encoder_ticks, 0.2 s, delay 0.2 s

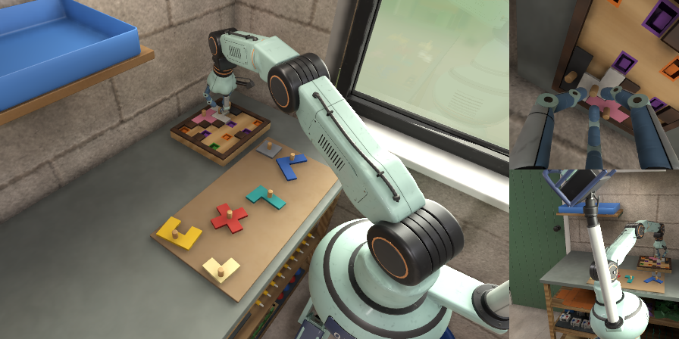R joints 117 68 43 6 60 -114, -392 -666 76, -17 -18 -97, 98 -10 -15, 25, tips 0 -21 147, 18 10 147, -18 11 147. Torso joints 196. Base. Camera 430 -88 737, -64 -33 -69, -51 86 7
3383,2817,2538,2119,2734,751,25,0,-21,147,18,10,147,-18,11,147,196,0,0,2048

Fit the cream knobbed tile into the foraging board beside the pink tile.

3347,2635,2860,2129,2604,865,29,0,-22,147,19,11,147,-20,12,147,196,0,0,2048
